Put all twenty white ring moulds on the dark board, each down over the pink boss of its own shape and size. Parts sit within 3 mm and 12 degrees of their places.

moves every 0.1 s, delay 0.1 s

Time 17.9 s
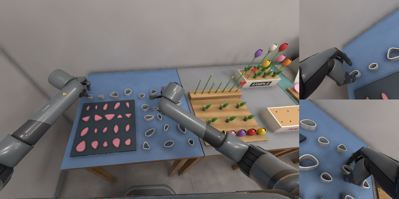C551 R520649366499600500503500600012t517526623i525567625m506544575r487540566e581610275 L410642374501600500522500402018t517477624i526430625m506456575r487460567e393598263 E498552

Rt500504500i500496500
Ri500496500
Rt500504500i500496500
Rt500502499i500498499
Rt501505498i500495498m500500497r500500497
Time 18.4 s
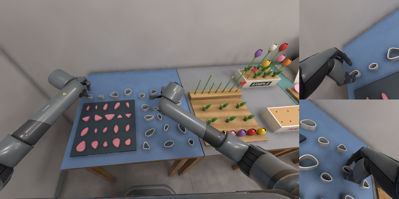C551 R520649366499600500503500600009t516529624i525564625m506544575r487540566e581610275 L410642374501600500522500402018t517477624i526430625m506456575r487460567e393598263 E498552

R500497500
R500493500t501507499i500494499m500500497r500500497
R500486500m500500497r500500497
R500479500t501506499m500500497r500500497
R498478497500498500500m500500497r500500497
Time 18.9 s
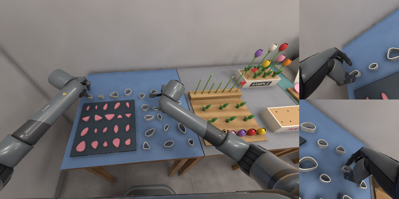C551 R520643366499600500503500600008t516530623i525564625m506544570r487540562e582609276 L410642374501600500522500402018t517477624i526430625m506456575r487460567e393598263 E498552

R493485493500495500500
R486491487500490500500m500500497r500501498
R480493482500485500500e507497500
R477495479500483500500
R475496478500482500500i499493498m500500498r500501499
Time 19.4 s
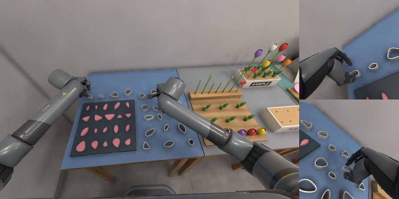C551 R513638360499600500486500599008t516530623i525564625m506544566r487541559e583608276 L410642374501600500522500402018t517477624i526430625m506456575r487460567e393597263 E498552

R475496478500482501500 L500500500
R475497479500482501500
R475498479500482500500
R475498478499482500500
R475498478499482500500
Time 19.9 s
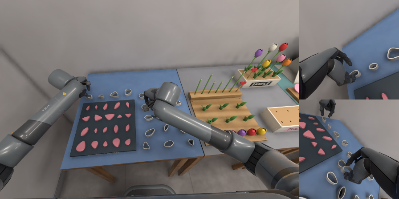C551 R498636347499600500451500587008t516530623i525564625m506544565r487542558e584607277 L410642374500600500522500402018t517477624i526430625m506456575r487460567e393597263 E498552

R475499478500482501500
R475500478500482501500
R475500478500482500500
R475501478500482500500
R475502479500482501500
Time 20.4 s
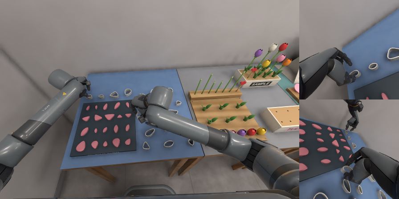C551 R486636336499600500427499568008t516530623i525564625m506544565r487542558e583606279 L410642374500600500522500402018t517477624i526430625m506456575r487460567e393597263 E498552

R476503479500482501500
R475503478500482500500
R479504481500485500500
R485505487500489500500
R492505493500493500500
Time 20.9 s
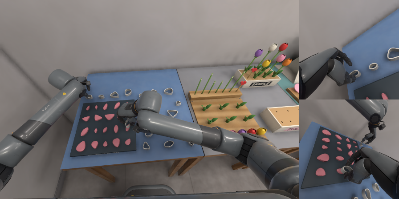C551 R473638325499600500409499542008t516530623i525564625m506544565r487542558e578605284 L410642374501600500522500402018t517477624i526430625m506456575r487460567e393597263 E498552

R497504497
R499503499
R500502500
R500501500
hold
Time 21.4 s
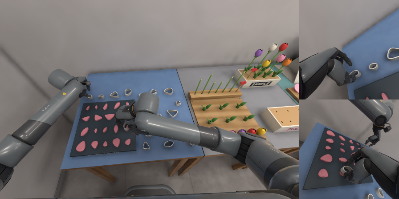C551 R472640325499600500408499539008t516530623i525564625m506544565r487542558e578605284 L410642374501600500522500402018t517477624i526430625m506456575r487460567e393597263 E498552

hold
hold
R502504501500503501500 L500507498499500500500
R503508502500506502500 L499514497499501501500
R502509502 L499517498
R500508501 L500515500500500500500
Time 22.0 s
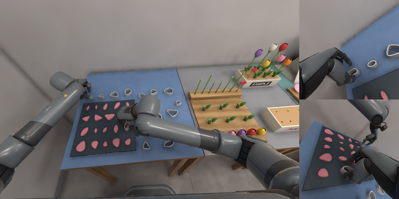C551 R473642325497600500410498544008t516530623i525564625m506544565r487542558e578607282 L409646374500600499521499402018t517477624i526430625m506456575r487460567e394599262 E498552

R500507500 L500511500
R500507500 L500506500
R500505500 L500502500
R500503499
hold
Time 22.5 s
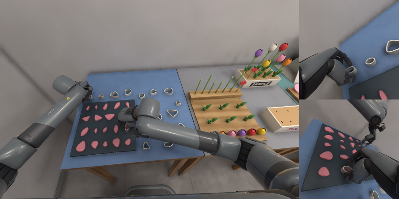C551 R473645325497600500410498544008t516530623i525564625m506544565r487542558e578607281 L409650374500600499521499402018t517477624i526430625m506456575r487460567e395600262 E498552

R500501500
hold
hold
Rt502504499i500495498 Lt500497500i500502500
Rt501501500i500498500 Lt500495500i500504500
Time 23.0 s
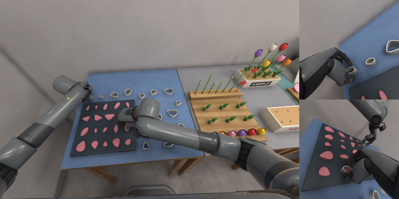C551 R473646325497600500410498544008t516529623i525564625m506544565r487542558e578608281 L409650374500600499521499402017t517477624i526430625m506456575r487460567e395600262 E498552

Rt500499500i500501500 Lt500495500i500504500
Ri500502500 Lt500495500i500504500
Rt500498500i500502500 Lt500496500i500504500
Rt500498500i500502500 Lt500496500i500504500
Rt500494500i501505500m500500502r500500501 Lt499500500i500501500
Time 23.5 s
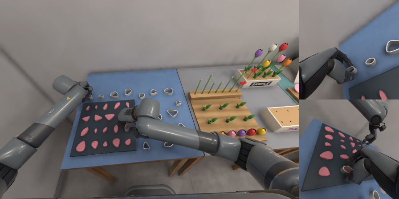C551 R472646325497600500410498544011t517527623i525566625m506544565r487542558e578608281 L409650374500600499521499402009t517471624i525435625m506456575r487460567e395600262 E498552

Rm500499505r500499505 Lt500497499i500503499m500500499r500500499
Rm500499507 Lt501494498i500506498m500500497r500500497
Rm500500506r500499505
R500499500m500501505r500499504 Lt501493498i499506498m500500497r500500497
R500496500 L500495500t501494499m500500497r500500497
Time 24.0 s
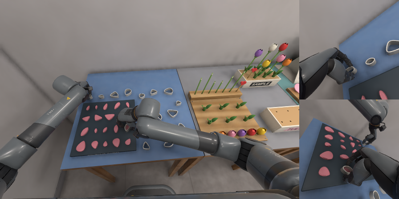C551 R473646325497600500410498544018t516522623i526571625m506543572r487541564e578608281 L409650374500600499521499402007t517470623i525437625m506456572r487460564e395600262 E498552

R500491500m500500502r500500502 L500489500m500500497r500500497
R500484500 L500482500m500500497r500500497
R502480501 L502477499
R510483505500502500500 L511481495m500500497r500499498
R520489511499503500500 L523489490500499500500e499500498
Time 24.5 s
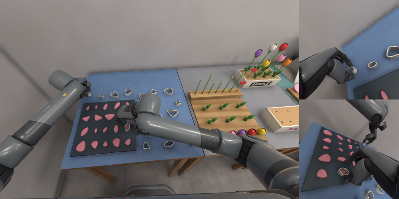C551 R474638326497600501411497545019t516522623i526571625m506544575r487540566e580606283 L411641373500600499521499402007t516470623i525437624m506456568r487459560e393598262 E498552

R533494518499504500500 L537494485499498500500
R543495525500505499500 L548495481499497500500
R547497527500505499500 L553497479
R548497527500505500500 L553498478500498500500
R547499526500506499500 L552499478500497500500
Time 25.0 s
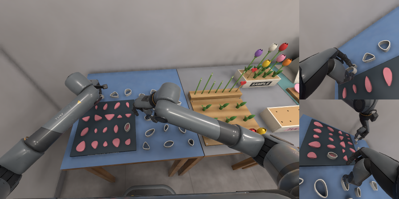C551 R496635338498600500415498552019t516522623i526571625m506544575r487540566e593600279 L435639363500600499526499403007t516470623i525437624m506456566r487459559e398603261 E498552

R547500526500506499500e525483494 L552500479500497500500
R547502527499506499500 L553501479499497500500
R547502527499505499500 L553502479499497500500e523511508
R547503527500505499500 L552503479
R547504526500506499500 L552504479500498500500
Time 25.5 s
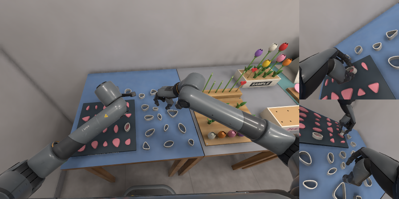C551 R518636351499600499420500560019t516522623i526571625m506544575r487540566e603593277 L461639353500600499531499405007t516470623i525437624m506456566r487459559e408610263 E498552

R546505526500506500500 L552506479499497500500
R545506526500505500500 L550507480499497500500
R535508520500504499500 L539508484
R522507512500503499500 L525508490
R510505505 L511506495
